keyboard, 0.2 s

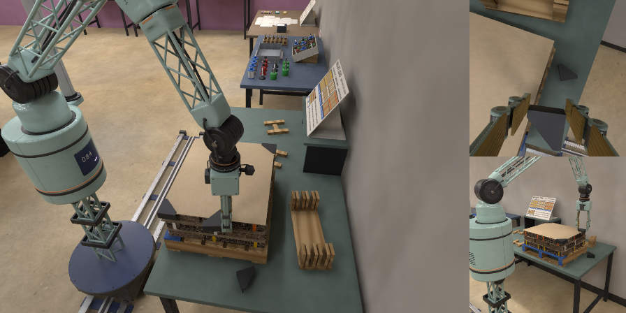R -45 761 620, -2 100 0, 0 0 -100, 71. Base. Camera 1055, -2 63 78, 100 3 0

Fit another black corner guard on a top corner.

> d46 f1 w6 e3 x10
